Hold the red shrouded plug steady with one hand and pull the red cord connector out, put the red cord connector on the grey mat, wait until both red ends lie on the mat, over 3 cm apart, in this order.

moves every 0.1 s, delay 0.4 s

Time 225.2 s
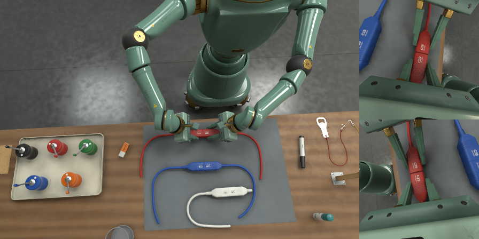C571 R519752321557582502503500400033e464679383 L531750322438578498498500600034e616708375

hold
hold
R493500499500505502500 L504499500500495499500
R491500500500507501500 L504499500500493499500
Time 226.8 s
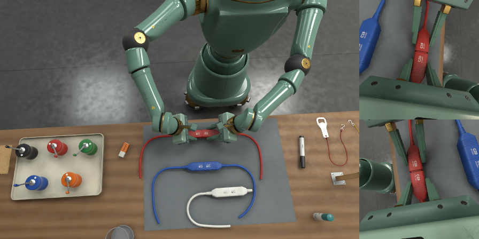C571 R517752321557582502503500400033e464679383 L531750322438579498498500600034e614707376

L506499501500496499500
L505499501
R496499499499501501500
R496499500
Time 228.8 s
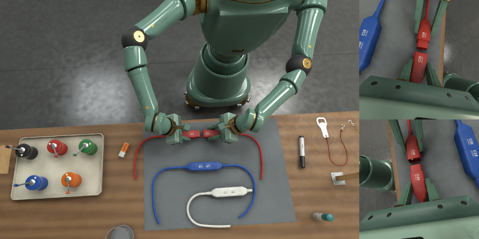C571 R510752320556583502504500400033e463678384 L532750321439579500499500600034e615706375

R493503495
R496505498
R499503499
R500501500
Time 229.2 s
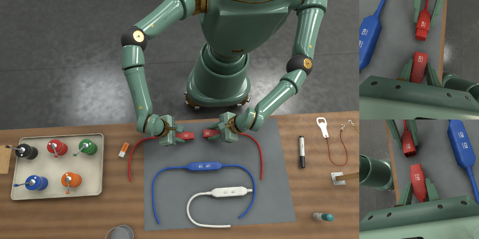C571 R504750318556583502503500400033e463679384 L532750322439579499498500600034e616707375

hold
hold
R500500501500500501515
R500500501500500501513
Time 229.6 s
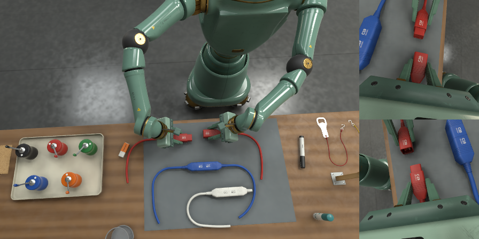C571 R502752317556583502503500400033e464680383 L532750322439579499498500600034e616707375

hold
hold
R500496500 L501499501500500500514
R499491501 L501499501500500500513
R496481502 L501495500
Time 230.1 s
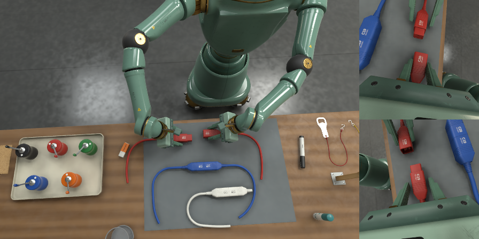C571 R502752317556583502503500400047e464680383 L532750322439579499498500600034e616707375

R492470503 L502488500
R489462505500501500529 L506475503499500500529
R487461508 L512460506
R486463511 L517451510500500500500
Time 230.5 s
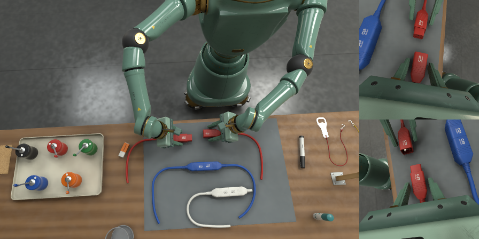C571 R502751317556583502503500400046e464679383 L532750322439579499498500600047e616707375

R484464513 L520449514
R484470513 L518457516
R489479511 L514470514
R493489507 L509484509
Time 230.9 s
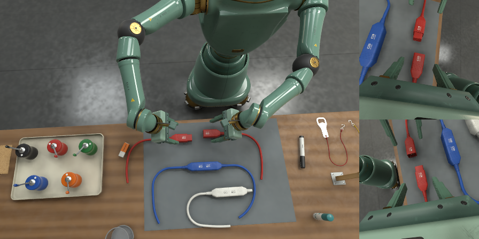C571 R498737318556583501502500400075e461672388 L535740323439579498498501600076e621702373

L504494504
hold
hold
hold
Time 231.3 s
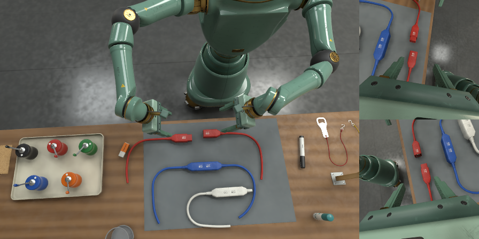C571 R492724323556583501502500400075e457667394 L542723329439579498498501600076e633694372

hold
hold
L500499501
hold
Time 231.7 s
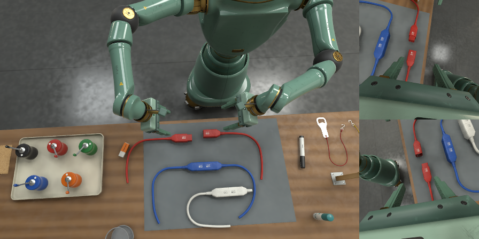C571 R491724324556583501502500400075e456666395 L543722329439579498498500600076e634694372

hold
hold
hold
hold
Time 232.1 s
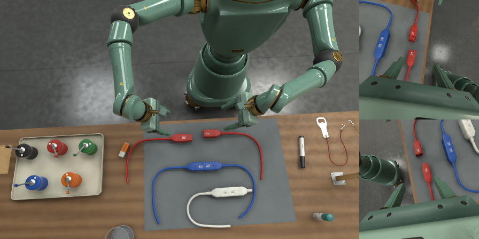C571 R491724324556583501502500400075e456666395 L543722329439579499498500600076e634694372

hold
hold
hold
hold
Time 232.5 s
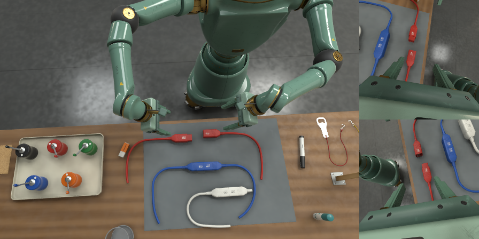C571 R491724324556583501502500400075e456666394 L543721329439579499498500600076e634693372

hold
hold
hold
hold
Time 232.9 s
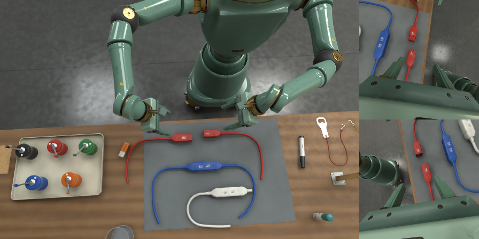C571 R491724324556583501502500400075e456666394 L543721329439579499498500600076e634693372

hold
hold
hold
hold
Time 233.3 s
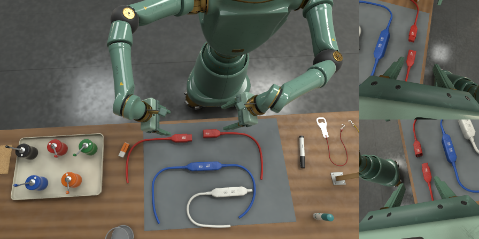C571 R491724324556583501502500400075e456666394 L543721329439579499498500600076e634693372

hold
hold
hold
hold
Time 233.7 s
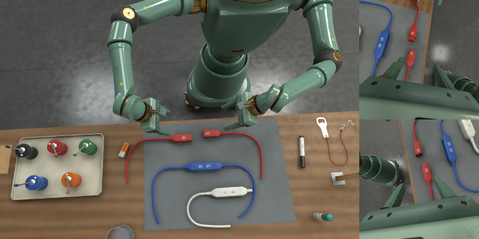C571 R491724324556583501502500400075e456666395 L543721329439579499498500600076e634693372

done
